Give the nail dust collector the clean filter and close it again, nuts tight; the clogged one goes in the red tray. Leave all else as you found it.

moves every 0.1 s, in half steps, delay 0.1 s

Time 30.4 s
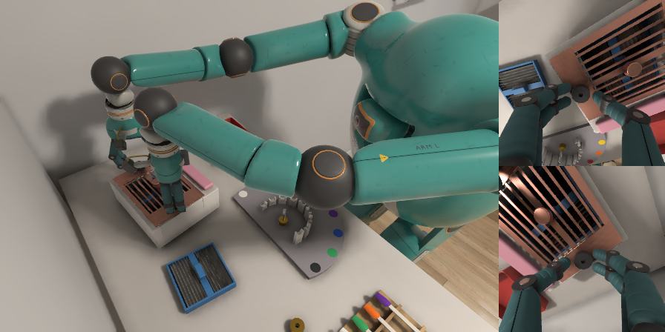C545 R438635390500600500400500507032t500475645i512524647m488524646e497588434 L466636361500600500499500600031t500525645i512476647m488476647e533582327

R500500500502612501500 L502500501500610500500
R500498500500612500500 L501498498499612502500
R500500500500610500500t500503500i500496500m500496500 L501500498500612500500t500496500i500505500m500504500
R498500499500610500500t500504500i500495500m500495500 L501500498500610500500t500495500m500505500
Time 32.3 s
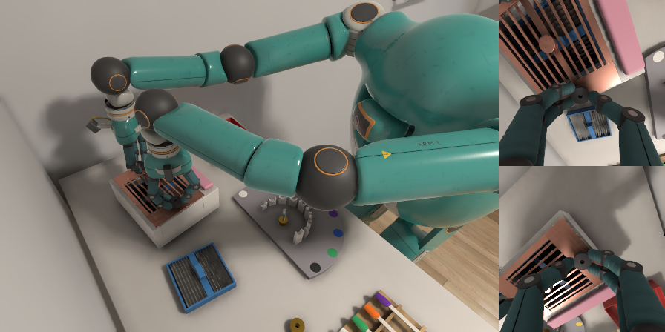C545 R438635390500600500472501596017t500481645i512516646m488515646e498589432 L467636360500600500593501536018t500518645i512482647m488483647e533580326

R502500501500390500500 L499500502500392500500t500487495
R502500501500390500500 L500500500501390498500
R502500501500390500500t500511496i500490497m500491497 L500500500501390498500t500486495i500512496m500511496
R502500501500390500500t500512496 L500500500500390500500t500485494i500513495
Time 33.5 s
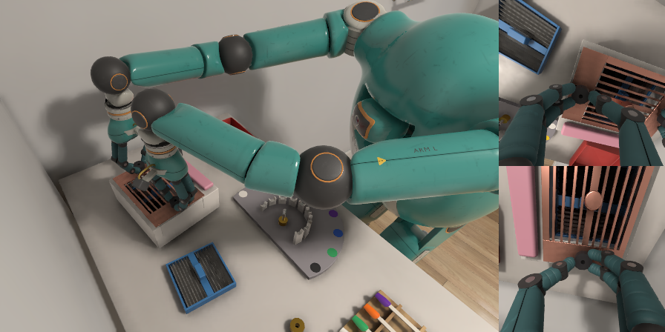C545 R438635390500600500451500413017t500482645i512517646m488516646e497585436 L466636360501600500409501542017t500518645i512483646m488484646e533583329

R502500501501390498500 L502498501500390500500
R502500501501390498500 L502500501500390500500e501514503
R502500501500390500500 L502500501501390498500
R502500501500392500500 L502498501501390498500
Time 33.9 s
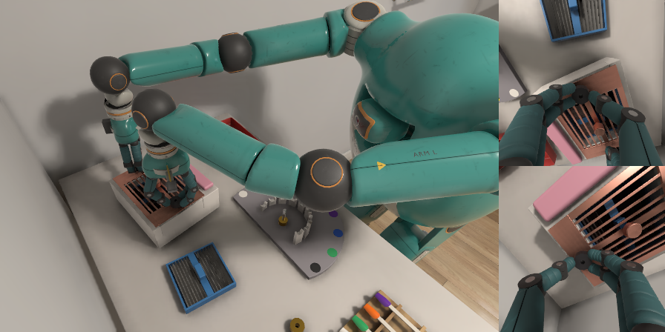C545 R438635390500600500540500408017t500482645i512516646m488516646e496584436 L466636360500600500412500453017t500518645i512483646m488484646e533586329

R502500501500392500500 L502498501500390500500
R502500501500390500500 L502500501500390500500
R501500503502390501500e497488503 L502500501500390500500
R501500503502390501500 L502498501500390500500
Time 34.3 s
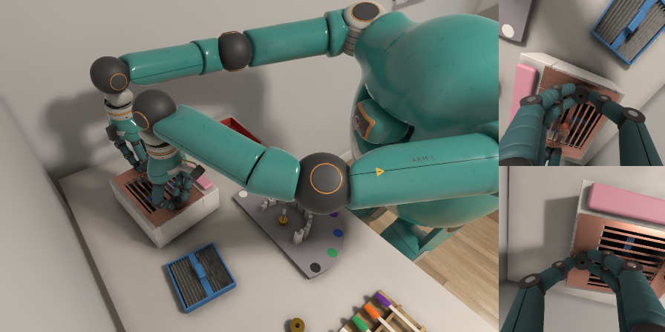C545 R438635390500600500594500467017t500482645i512516646m488515646e496582436 L466636360500600500475500403017t500518645i512483646m488484646e534587329

R499500502500394500500 L502498501500396500500e504516506
R499498502501430498500 L502498501500432500500
R501496503 L502496501500474500500
hold
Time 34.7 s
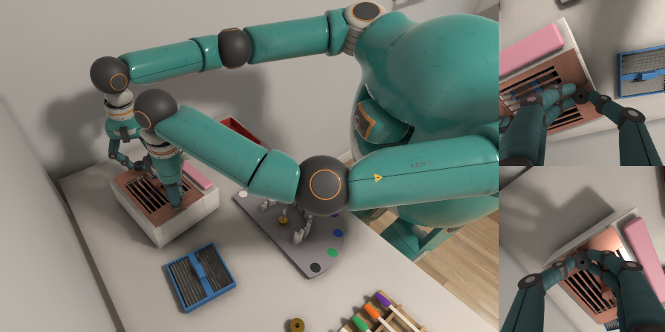C545 R438635389500600500596500527017t500482645i512516646m488515646e496581436 L467635360500600500534500406017t500518645i512484646m488484646e534590330

R501498503 Li500511497
hold
hold
R499488502t500515494i500489497 L500488500
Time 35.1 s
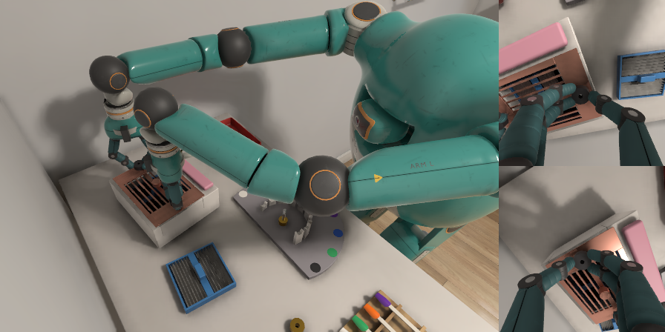C545 R438634389500600500596500528017t500482645i512516646m488515646e496581436 L467635360500600500535500406017t500518645i512483647m488484646e534589330

R499476502500504500500 L500476500500504500500
R501472503500520500500 L500472500500526500500
R501480503500540500500t500509496i500492497m500493497 L503476503500554500500
R497484507500556500500 L508480512500576500500
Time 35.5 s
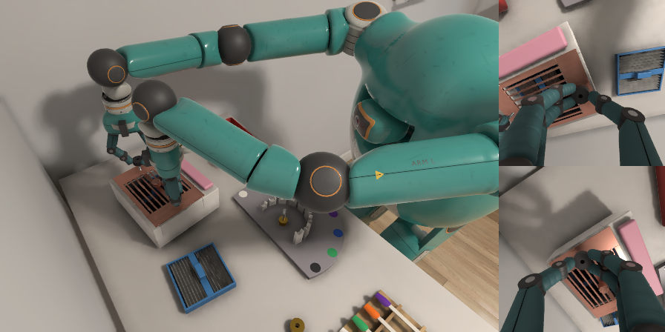C545 R438630390500600500598500518017t500482645i512516647m488515646e496579436 L467630360500600500522500402016t500517645i512483647m488484646e533586330

R497486514500566500500 L516484524500586500500
R498490521500572500500 L527490539500590500500
R498496527500572500500 L534496548500592500500e501498492
R496500531500572500500t500512496i500491497m500492497 L537500552500592500500e500488489
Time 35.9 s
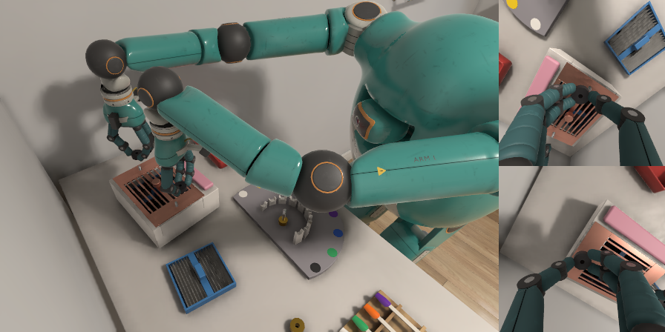C545 R437628393500600500595500468017t500481645i512516647m488515646e495579440 L471627366500600500459500409016t500517645i512483647m488484646e533586328

R494500530500572500500 L538500550500592500500e497480490
R495500528500572500500 L537502552500592500500e497482497
R497502529500572500500 L537502552501590498500
R496502531502572501500 L537500552501590498500
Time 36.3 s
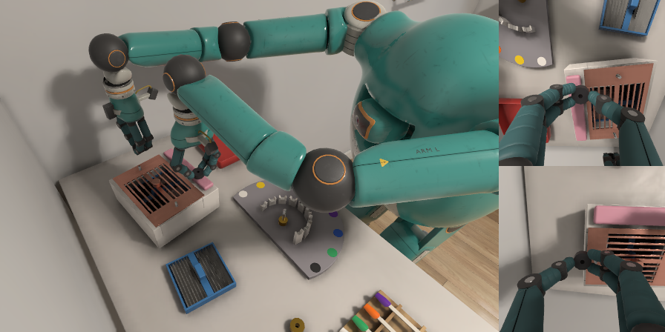C545 R437628400500600500565500424017t500481645i512516647m488515646e495581445 L479628377500600500410500456016t500517645i512483647m488484646e533582328

R494502530500572500500 L537500552500592500500
R496506526500572500500 L536502549500592500500
R496510526500572500500e500504522 L536502549500592500500
R497514524500570500500 L533508546500592500500
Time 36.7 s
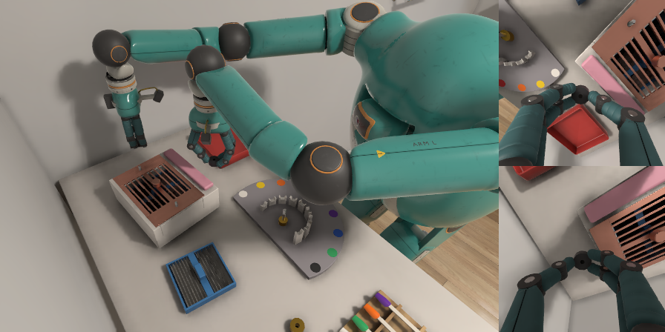C545 R436629406500600500517500401017t500481645i512516647m488515646e495583449 L487628388500600500403500523016t500517645i512483647m488484646e533582331

R497518523500570500500 L528514542500590500500
R497524518500572500500 L523522533500590500500
R498530516500572500500 L519530527501592498500
R499540513500572500500 L515542521501592498500
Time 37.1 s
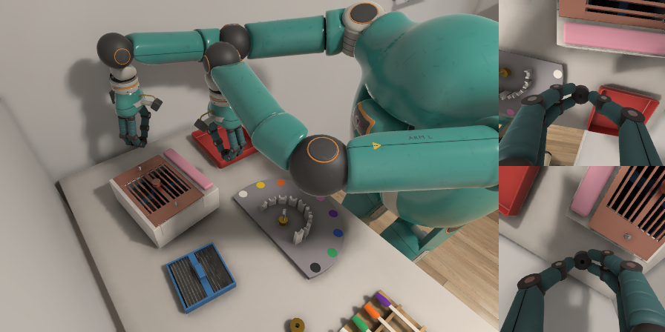C545 R435633411500600500464500407017t500481645i512516647m488515646e496586452 L493631397500600499440501580016t500517645i512483647m488484646e533583334

R499550508500572500500 L510550513502590501500
R498558504500572500500t500512495i500490496m500491497 L506558507502592501500
R500562500500570500500t500514495i500489496m500490497 L501562503500590500500
R501558498500560500500t500515494i500488495m500489496 L500562500500584500500
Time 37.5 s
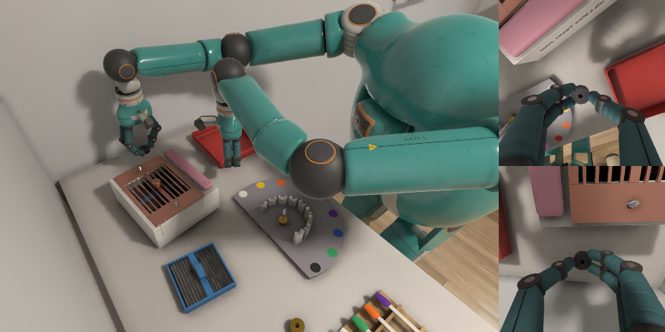C545 R435644412500600500421500438017t500481645i512516646m488515646e498593452 L495643399500600500504500600016t500517645i512483647m488484646e533587335

R500550500500548500500t500511496i500491497m500492497 L500556500500576500500t500488496i500508497m500509497
R500538500500530500500t500504499i500497499m500497499 L498548499500552500500t500496499i500503499m500503499
R500528500t500499500i500501500m500501500 L498538499502526501500t500501500i500499500m500499500
R500514500499502502500t500498500i500502500m500502500 L500520500501510503500t500502500i500498500m500498500
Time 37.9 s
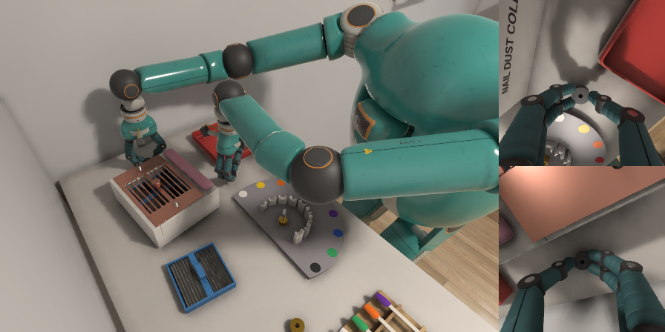C545 R435654412501600500407501464017t500481645i512516647m488515646e499597450 L495653399501600499547500588017t500518645i512483647m488484646e534590336

R500506500t500497500i500503500m500503500 Lt500503500i500497500m500497500
R500502500500500500500t500496500i500504500m500504500 L500502500500500500500t500504500i500496500m500496500
Rt500493500i500508500m500509500 Lt500507500i500492500m500492500
Rt500496500m500507500 Li500494500m500494500
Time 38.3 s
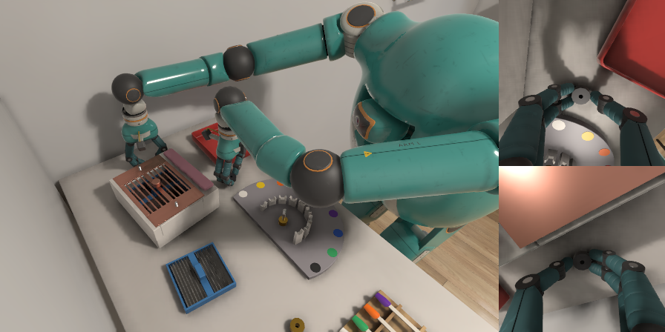C545 R435656412500600500406500465025t500477645i512520647m488519646e499598451 L495656399500600500551500586025t500522646i512479647m488480647e534591336

Ri500504500
Lt500501500
hold
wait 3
R500486500 L501486503
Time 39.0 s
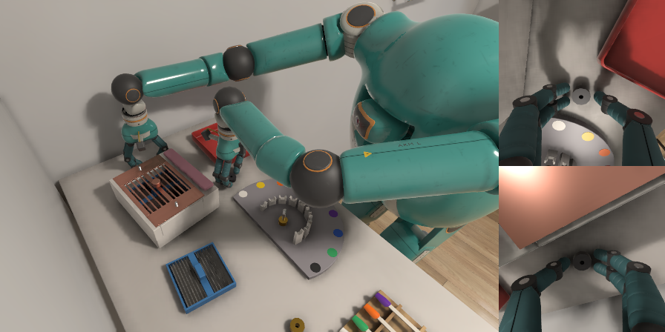C545 R435656412500600500406500465034t500474645i512525647m488525646e499598450 L495656399500600500551500586035t500527646i512474647m488475647e534591336

R500470500 L501470503500502500500
R500442500 L500448500500506500500e497480497
R500420500 L501430498500512500500
R502398496498498499500 L505412504505518504500
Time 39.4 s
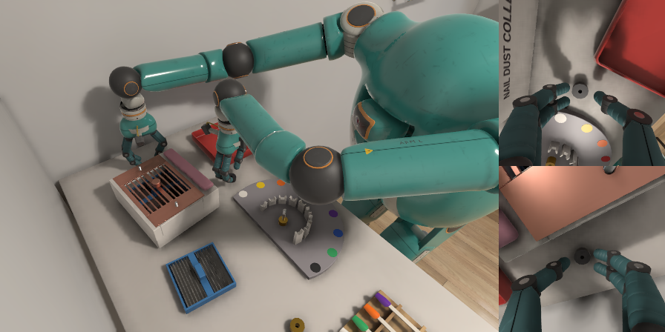C545 R435646412500600500406500465034t500474645i512525647m488525646e498593452 L495648400500600500553500585035t500527646i512474647m488475647e533587335

R507396492494498500500 L513408512510524513500t500504500i500496500m500496500
R517412468477496497500 L525430523521528528500t500507500i500494500m500493500
R532438444461496495500e501500524 L538458535532530539500t500506500m500494500
R542466424447496493500e510532534 L546484540539530548500
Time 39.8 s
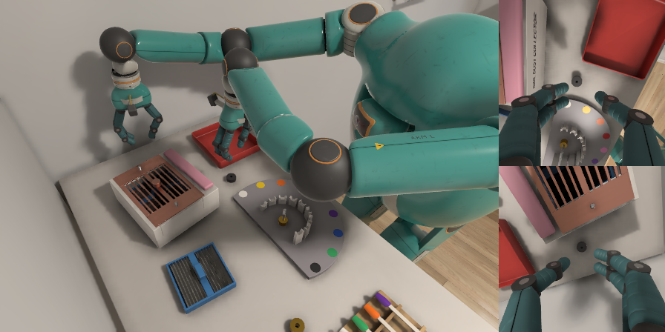C545 R438626407501599488407496463034t500474645i512525647m488525646e497588455 L499631404486598513568500573043t500531646i512470647m488470647e533582324

R550488410436496493500 L549498544540528555500
R553504407431496494500 L549508544536524554500
R550508410433496494500 L544510541532522550500e530572465
R536514433448496496500 L534508533525516540500
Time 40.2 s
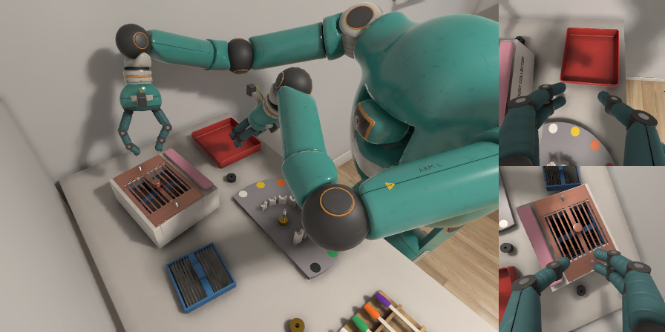C545 R448624387505583445408482465034t500474645i512525647m488525646e502604460 L508630414456578544579511560047t500533646i512468647m488468647e538595313

R521522459468498498500 L523504522518510529500
R510518480485500500500 L512502513510504517500
hold
hold
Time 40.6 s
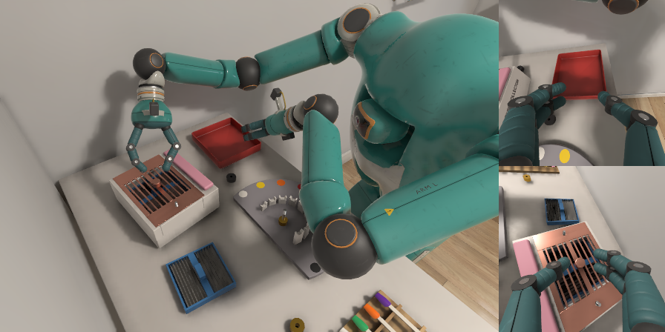C545 R452627378506570429408476468034t500474645i512525647m488525646e506611460 L513630418446564555580519557047t500533646i512468647m488468647e541602311

hold
hold
hold
R500520494i500499500m500499500
R499540487502498501500t500504500i500496500m500496500
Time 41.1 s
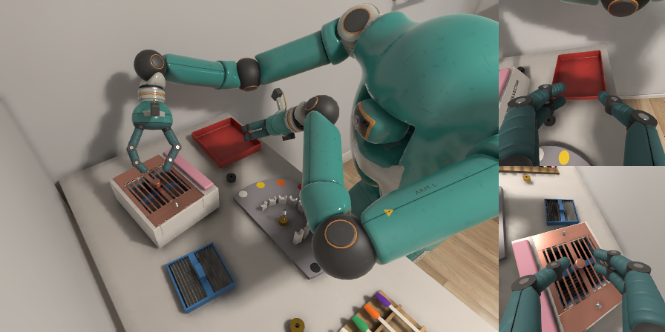C545 R452628378506570429408476469034t500474645i512525647m488525646e506612460 L513630418446563555580519557047t500533646i512468647m488468647e542602311

R499544487i500495500
R499532491t500505500i500495500m500496500
R502518496t500505500i500495500m500496500
R501506498t500504500i500495500m500496500
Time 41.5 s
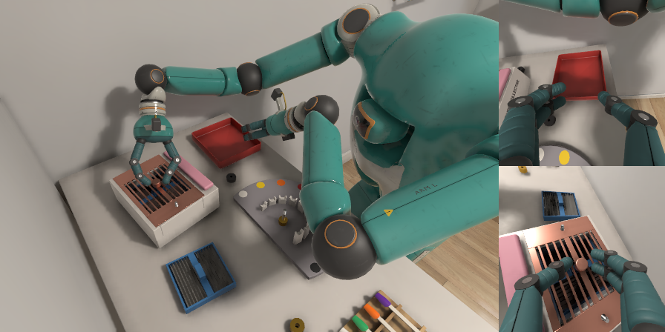C545 R452635376507570429409476468024t500479645i512520647m488521646e507614458 L513631418446563555580519557047t500533646i512468647m488468647e541602311

Rt500504500i500495500m500496500
Rt500504500i500495500m500496500
Rt500504500i500495500m500496500
Rt500499500i500495500m500496500
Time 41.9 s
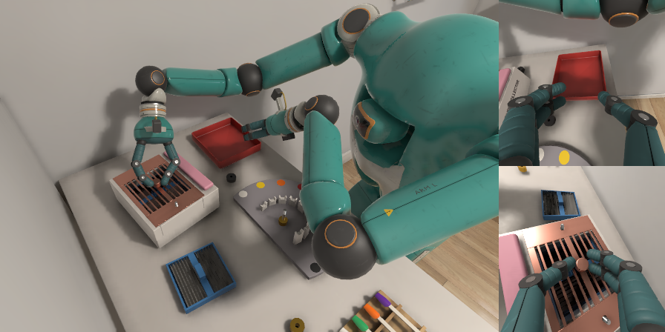C545 R452635376507570429409476468016t500483645i512515647m488517646e507614458 L513630418446563555580519557047t500533646i512468647m488468647e541602311

Rt500499500i500495500m500499500
Ri500495500m500501500
Ri500495500m500501500
Ri500494500
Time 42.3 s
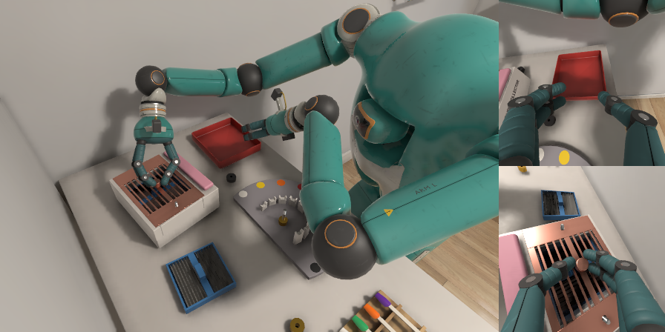C545 R452635376507570429409476468013t500482645i512509647m488517647e507614458 L513631418446563555580519557047t500533646i512468647m488468647e541602311

Rt500503499i500498499m500497499
Rt500510497i500494497m500492498
Rt500505500i500498500m500495500
Rt500502499i500498499m500498499
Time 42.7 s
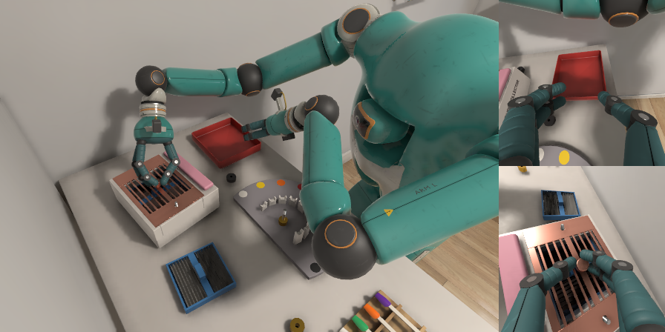C545 R452635376507570429409476468008t500485646i512504646m488516647e507614458 L513630418446563555580519557047t500533646i512468647m488468647e541602311

Rt500507497i500495498m500492497
Rt500514493i500490495m500487494
Rt500515493i500490495
Rm500486495
hold
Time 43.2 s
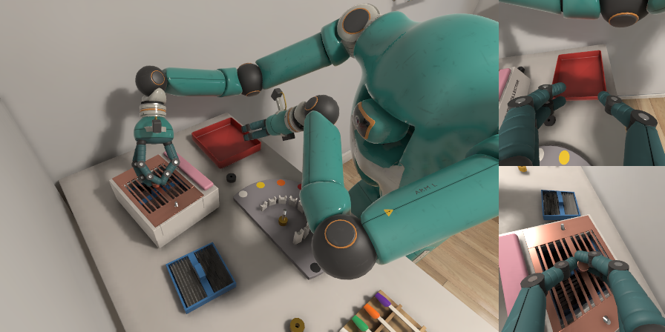C545 R452635376507570429409476467002t500486644i512496642m488515646e507614458 L513630418446563555580519557047t500533646i512468647m488468647e541602311

R500494500i500497499 L489500491
R500486500 L472500478
R500474500m500485494 L453498461
R500466500 L438498447
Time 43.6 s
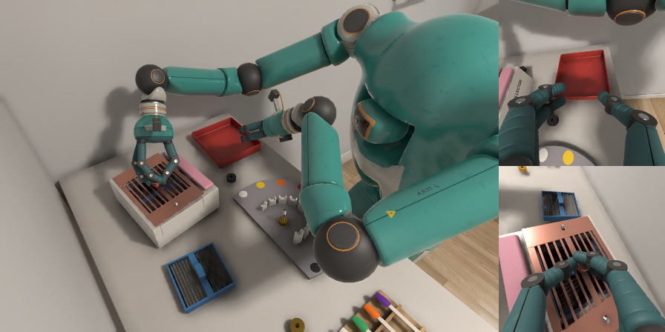C545 R452633376506570429409476468002t500487644i512495642m488516647e506613458 L509631415446564555580519557047t500533646i512468647m488468647e542600307

R500460500 L428498438
R498458499 L422498436502502501500
R482456508500512500500 L421498435
R458454518501526498500 L421498435
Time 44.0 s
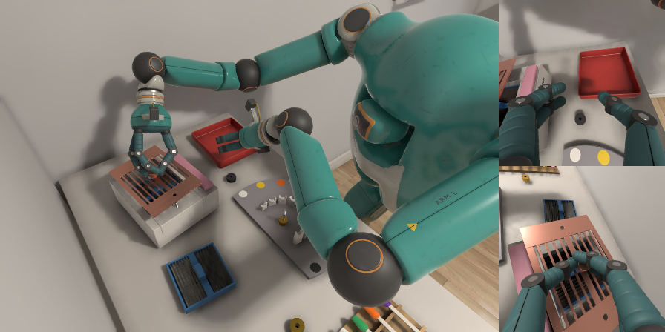C545 R451625376506570429408476468001t500487644i512495642m488516647e504609459 L492630402446563556581519556047t500533646i512468647m488468647e545594296

R439444527500536500500 L421496435e505462472
R430436530500540500500 L421498435e505462478
R424434532500544500500 L421498435e502466486
R424432532499546502500 L421498435e499472491
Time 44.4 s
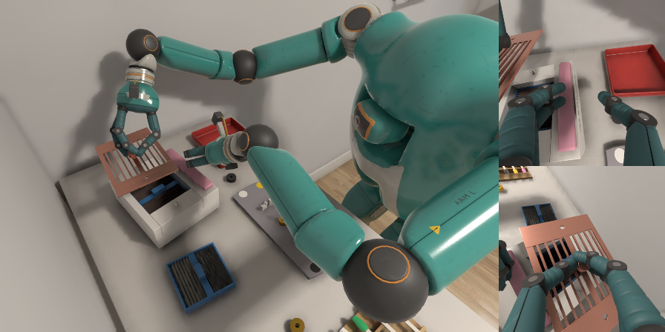C545 R438612382487570430403476494001t500487644i512495642m488516647e501601460 L475630388446563556581519556047t500533646i512468647m488468647e546587292

R429438532500544500500t500512495m500484493 L426498438e497480497
R433438527500540500500 L432498444501500503500e497488503
R446450521501532503500 L446498457
R464466514501522503500 L465500470
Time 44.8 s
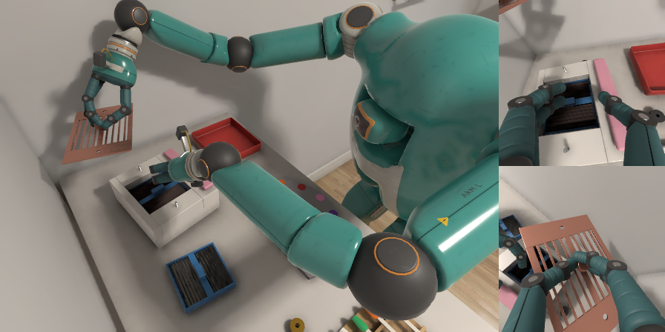C545 R422599389466570438406476525001t500487644i512495642m488516647e498592459 L459629375446562556580519556047t500533646i512468647m488468647e545584292

R482484508500512500500 L483502484
L493500495
hold
hold
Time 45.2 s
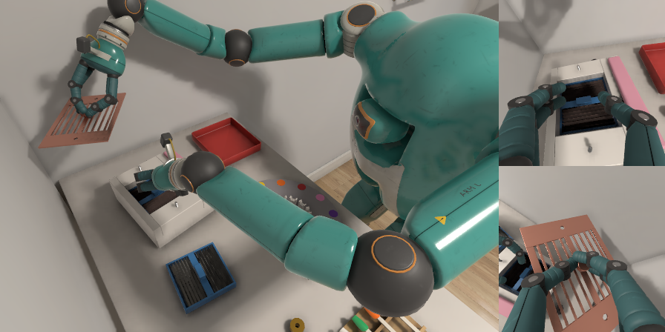C545 R418596390461570440408476532001t500487644i512495642m488516646e498590458 L455630372446562556581519556047t500533646i512468647m488468647e545584292

L495526507t500498500i500502500m500502500
R500498500 L489552511t500496499i500503499
L487558510498498499500t500496500i500504500m500503500
L490542509t500489500i500511500m500511500
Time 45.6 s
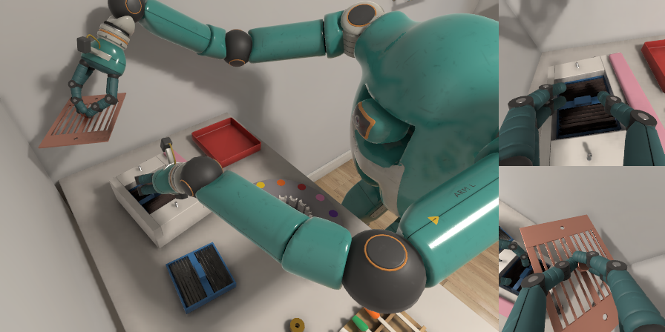C545 R418596390461570440408476531001t500487644i512495642m488516646e498590458 L454637374446563556580519556044t500531645i512470647m488469647e544589296

L495522507t500489500i500512500m500512500
L499508502t500488500i500512500m500512500
Lt500497499i500503499m500502499
Lt500493497i500503498m500505497
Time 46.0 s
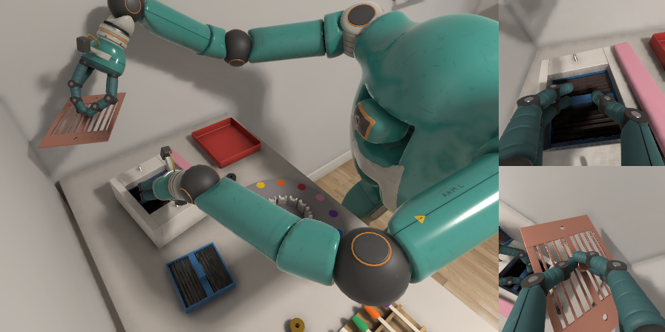C545 R418596390461570440408476531001t500487644i512495642m488516646e498590458 L453641375445563555580520556024t500521646i512482647m488478648e544590297

Lt500489495i500505497m500510496
hold
Lt500489497i500506499m500512497
R500500500 Lt500490497m500513497
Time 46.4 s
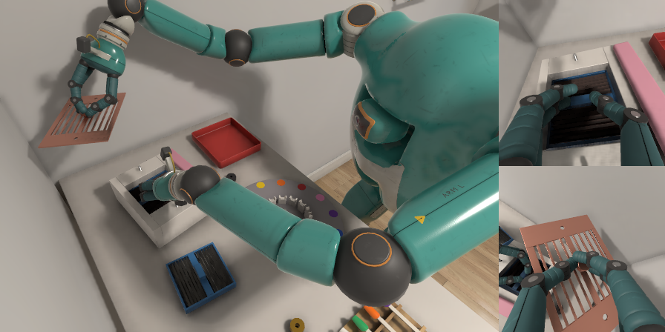C545 R418596390461570440408476531001t500487644i512495642m488516646e498590458 L453641375445563555580520557020t500519645i512487644m488477646e544591297

L498498499t500490497
Rm500483493 L498492499t500489496m500514496
L500482500i500501499
L500472500
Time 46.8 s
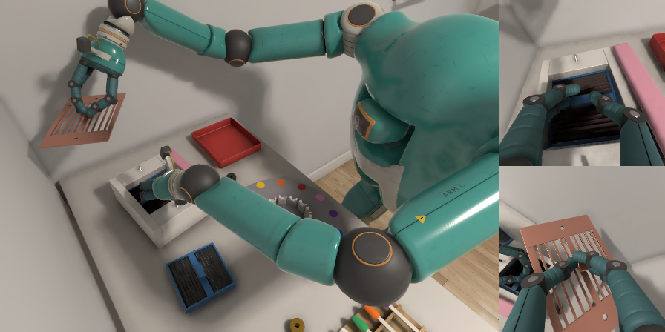C545 R418596390461570440408476531001t500487644i512495642m488516646e498590458 L453639375445563555580520557019t500519645i512489644m488477647e543590297

L500464500
L500456500
L500452500
L500450500
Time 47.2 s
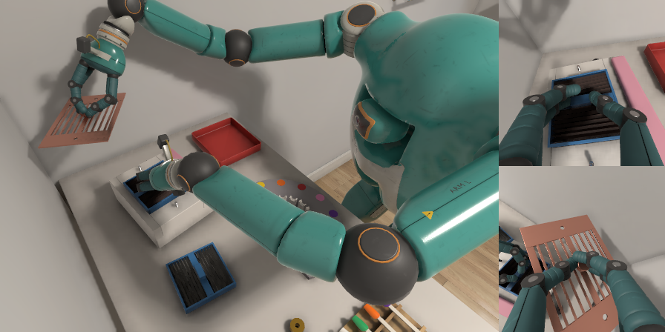C545 R418596390461570440408476531001t500487644i512495642m488516646e498590458 L453630375445563555580520557018t500519645i512490643m488477647e543585296

L504454506
L521472534500504500500
L538496565500506500500
L554508589500508500500
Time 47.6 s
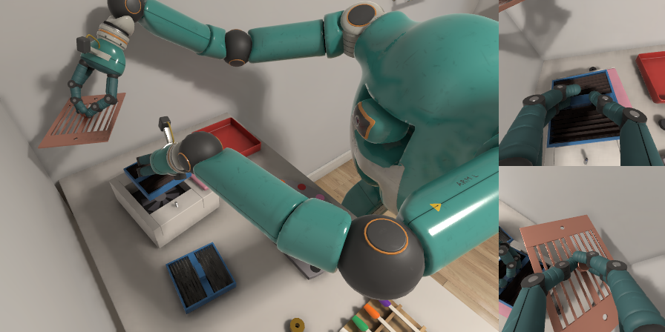C545 R418596390461570440408476531001t500487644i512495642m488516646e498590458 L456624379446563556581520555018t500519645i512490643m488477647e543581296

L560508598500508500500
L562508603500508500500
Rt500511496 L564508604500508500500
L564508604500508500500
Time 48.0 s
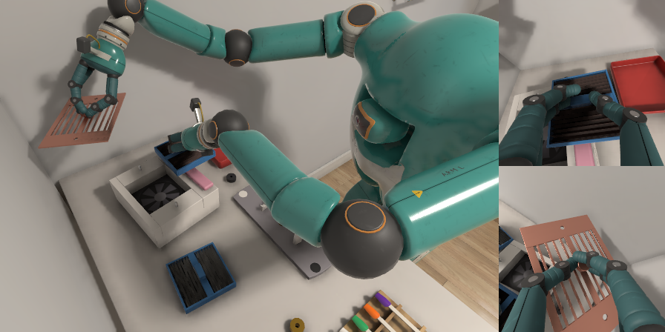C545 R418596390461570440408476531002t500487644i512495642m488516646e498590458 L471626404450563560584520550018t500519645i512490643m488477647e539583305

L563508601500508500500
L563508601500508500500
Rt500512495m500482492 L561512600500508500500
L557526594500508500500
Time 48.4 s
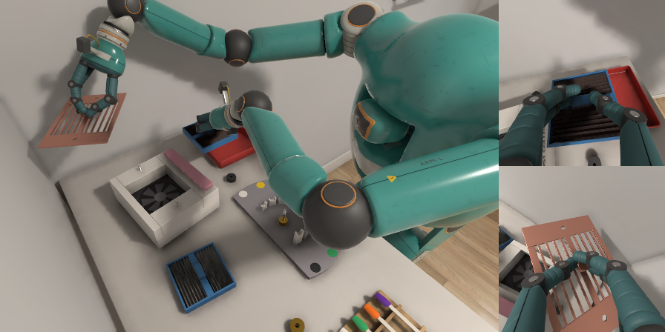C545 R418596390461570440408476531002t500486645i512495642m488515646e498590458 L483627423453563562587520546018t500519645i512490643m488477647e536586314

L548540578500506500500
L527546545
L509544515
L502528501
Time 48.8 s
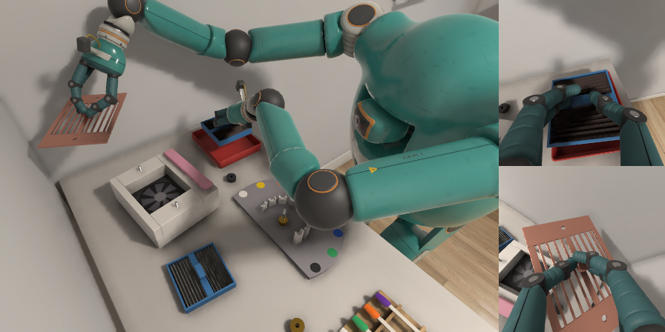C545 R418596390461570440408476531002t500486645i512495642m488515646e498590458 L491637437455563564588520543018t500519645i512490643m488477647e536595327

hold
hold
hold
L500526504497500501500
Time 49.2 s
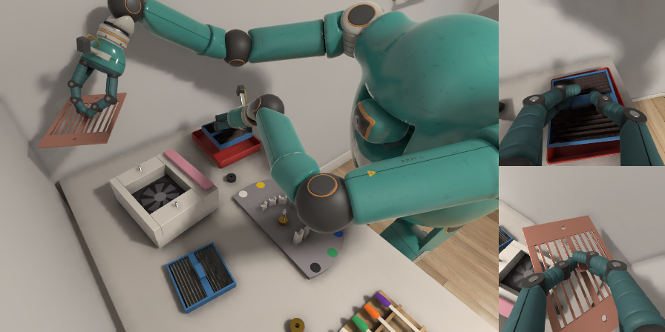C545 R418596390461570440408476531002t500486645i512495642m488515646e498590458 L491638437455563564588520543018t500519645i512490643m488477647e536596327

L503550508496500505500t500492498m500511497
L503556508t500497499m500504499
L501546503t500501500i500499500m500499500
L500526500t500502500i500498500m500498500
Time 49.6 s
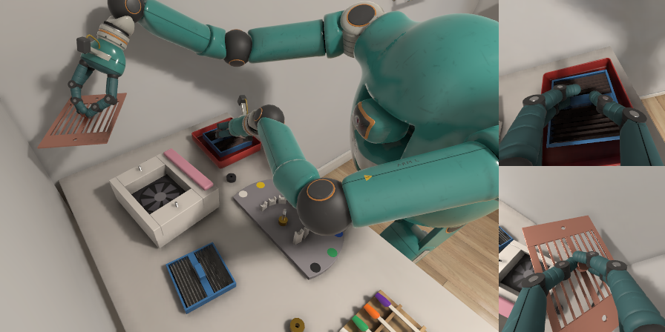C545 R418596390461570440408476531002t500486645i512495642m488515646e498590458 L492649438454563563588523542020t500520645i512490643m488475647e538602329

Lt500503500i500496500m500497500
Lt500504500i500495501m500496500
Lt500510500i500485502m500491499
Li500484503m500495500
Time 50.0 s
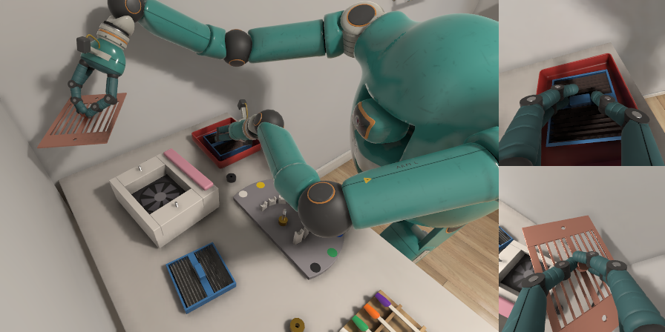C545 R418596390461570440408476531002t500486645i512495642m488515646e498590458 L492650438454563563588523542030t500525645i512484644m488471647e538603329

Lt500507500i500486502m500498499
Lt500505500m500501500
L500500500t500505501i500496501
L500492500
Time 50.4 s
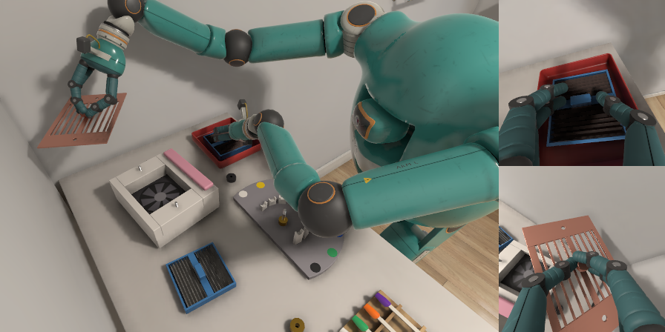C545 R418596390461570440408476531002t500486645i512495642m488515646e498590458 L492650438454563563588523542044t500531645i512471646m488469646e538603329

L502480501t500504501
L500466500t500501500i500499500
L499456497498498499500i500498500m500499500e489466495
L500448483498492499500e489466485
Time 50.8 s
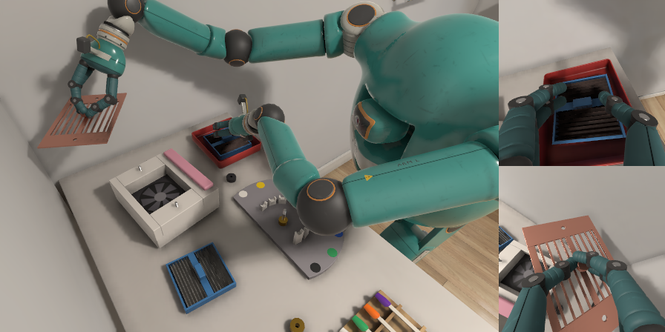C545 R418596390461570440408476531002t500486645i512495642m488515646e498590458 L492644438454563562588523542047t500534646i512469647m488469647e538601329

L499448459498484499500i500499500
L496466425499470497500
L494484398499458497500
L494498387499454497500
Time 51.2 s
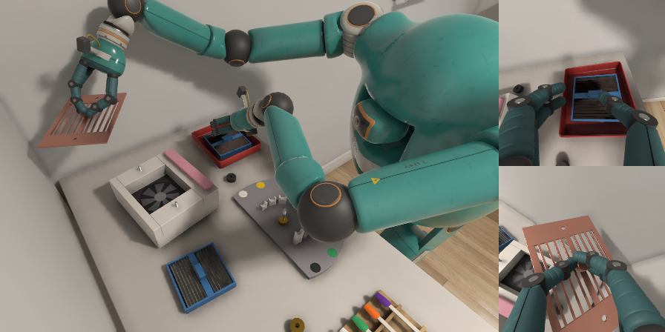C545 R418596390461570440408476531002t500486645i512495642m488515646e498590458 L491635422443564550577522560048t500533646i512468647m488468647e537597319

L494502387499454497500
L494502387499454497500
L494500387499454497500
L492500387500454496500
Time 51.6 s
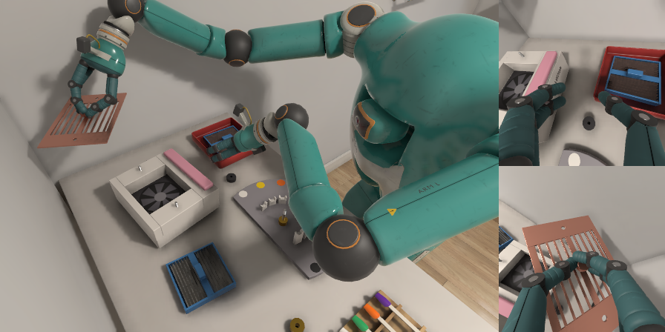C545 R418596390461570440408476531002t500486645i512495642m488515646e498590458 L489635397430566528553521582048t500533646i512468647m488468647e542600307

L492500387500452496500
L492500387500454496500
L490504381498452495500
L489506383500454496500m500493502
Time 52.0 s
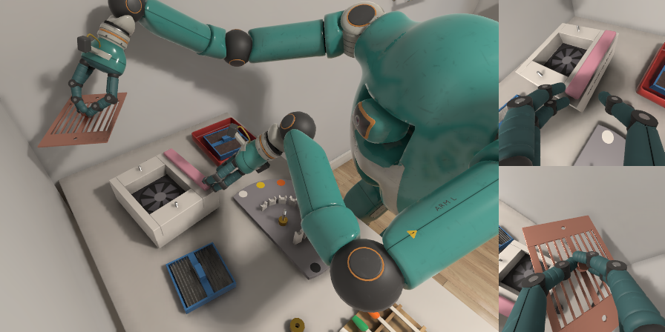C545 R418596390461570440408476531002t500486645i512495642m488515646e498590458 L487635372427568503522519596047t500533646i512468647m488470646e547601297

L491500389501454498500
L488502376499450497500t500491499m500499500e518478460
L483506368497448497500t500483499e514464460
L478512368497448497500t500478499e511456463
